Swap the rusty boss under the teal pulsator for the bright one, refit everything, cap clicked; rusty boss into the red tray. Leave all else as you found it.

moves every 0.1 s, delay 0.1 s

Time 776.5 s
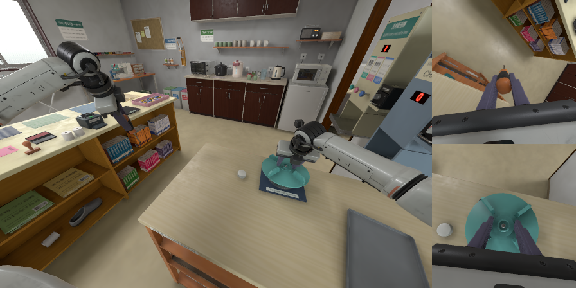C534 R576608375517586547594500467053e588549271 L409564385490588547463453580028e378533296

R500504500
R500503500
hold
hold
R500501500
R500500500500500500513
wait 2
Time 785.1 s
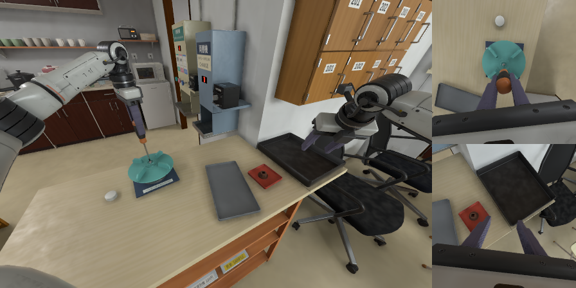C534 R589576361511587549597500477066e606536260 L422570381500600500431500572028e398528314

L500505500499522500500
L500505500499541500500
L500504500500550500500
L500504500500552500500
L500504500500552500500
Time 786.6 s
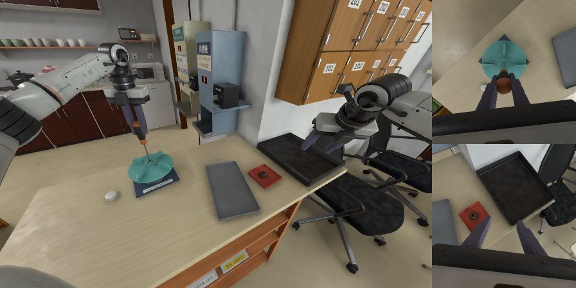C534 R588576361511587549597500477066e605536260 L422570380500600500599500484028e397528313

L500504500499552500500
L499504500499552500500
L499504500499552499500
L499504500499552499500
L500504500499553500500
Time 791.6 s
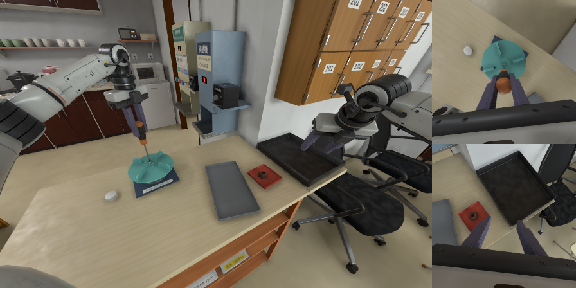C534 R588576361511587549597500477066e605536260 L422571380500600500548500587028e398529314

L500504500500554500500
L499504500500553500500e498498499
L499504500499553499500e498498497
L499504500499553499500
L500504500500553500500
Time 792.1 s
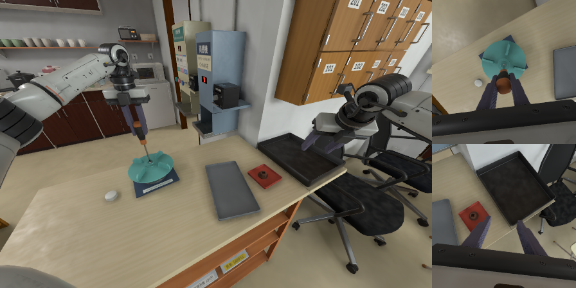C534 R589576361511587549597500477066e605536260 L422570380500600500600500506028e397528314

L499504500500553500500
L499504500499553499500
L499504501499554499500
L500504500499554500500
L500504500500553500500
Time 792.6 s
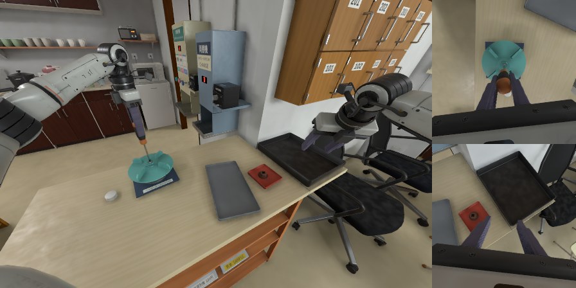C534 R588575361511587549597500477066e605536260 L421570380500600500559500420028e397528314

L500504500499553499500
L499504501499553499500
L500504500499554500500
L500504500499554500500
L500504500499553500500e499498498
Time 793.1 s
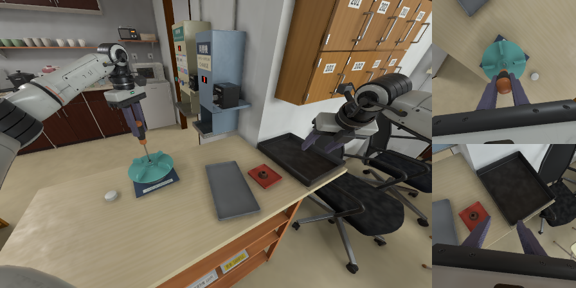C534 R588576361511587549597500477066e605536260 L421571380500600500465500406028e397528314

L500504500499553500500
L500504500499550500500
L500504500499531500500
L499504500499511500500
hold
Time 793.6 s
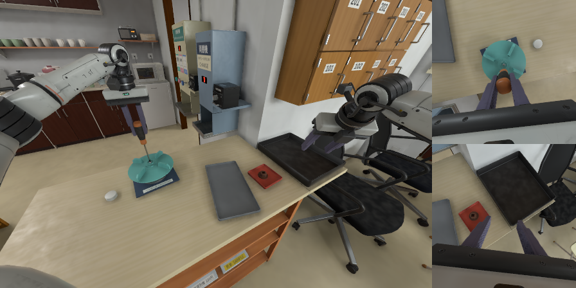C534 R588576361511587549597500477066e605536260 L421571381500600501406500465028e397528314

hold
L500499500499497500500
L500495500499491500500
L499494499499474500500
L500496499500457500500
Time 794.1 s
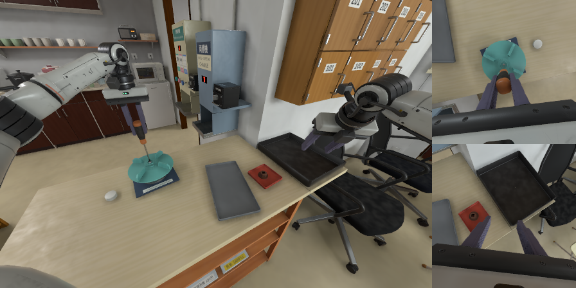C534 R589576361511587549597500477066e606536259 L421570380500600500408500461028e398527314

L500499500501450500500
L500500500500449500500
L500500499500449500500
L500500499500449500500
L500500499500449500500
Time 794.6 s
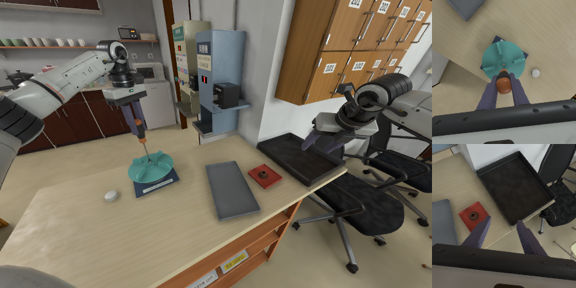C534 R589576361511587549597500477066e605536260 L421569380500600500474500403028e398527314

L500500500500448500500
L501499500500448500500e499497498
L501499500500449500500
L501499500500449500500
L500501500500448500500
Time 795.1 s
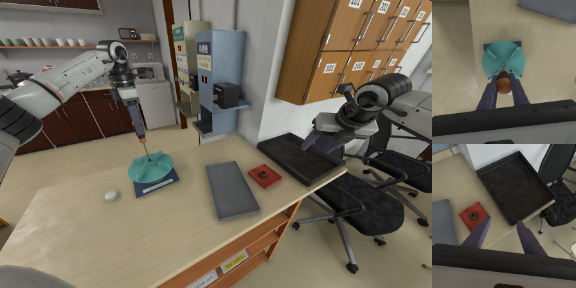C534 R588576361511587549597500477066e605536260 L421569380500600500566500425028e398527314

L500500500500448500500
L500500500500449500500
L501500500500449500500
L501500500500448500500
L500499500500448500500
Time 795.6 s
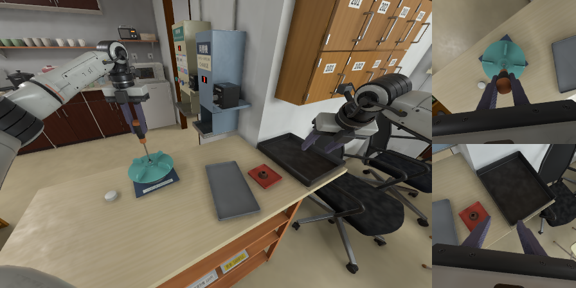C534 R588576361511587549597500477066e605536260 L422569380500600500599500514028e398528314

L500499500500449500500
L500500500500449501500
L500500501499448501500
L500500501499448500500e501497499
L500500500500449500500
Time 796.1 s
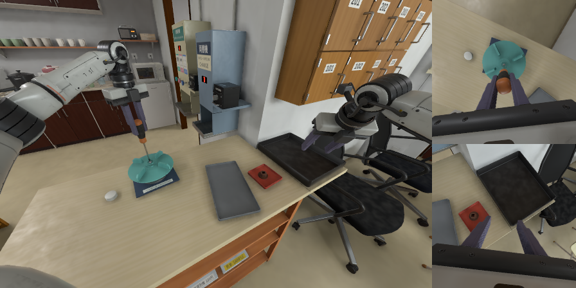C534 R589576361511587549597500477066e606536260 L422569380500600500543500590028e398528314

L500500500500449500500
L500501500500452500500
L500505500500470500500
L500509500500493500500
L500507500500521500500
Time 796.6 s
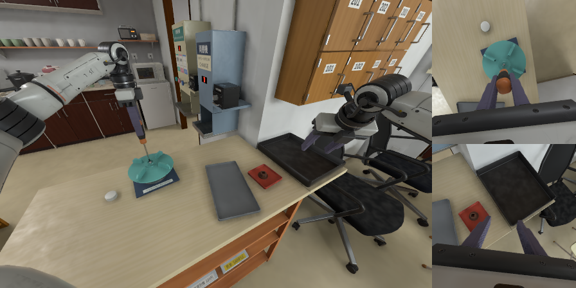C534 R588576361511587549597500477066e605536260 L422570380500600500461500592028e398528314

L500505500500542500500
L500505500499551500500
L499505500499553500500
L499505500500553499500
L499505500500553499500
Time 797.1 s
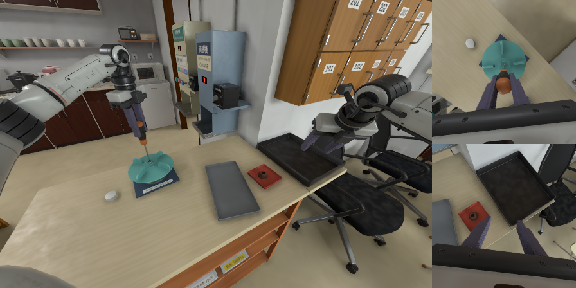C534 R588576361511587549597500477066e605536260 L422571380499600500530500595028e398529314

L500505500500554500500
L500505500500554500500
L499505500499553500500
L499505500499553499500
L499505500499553499500e498498498
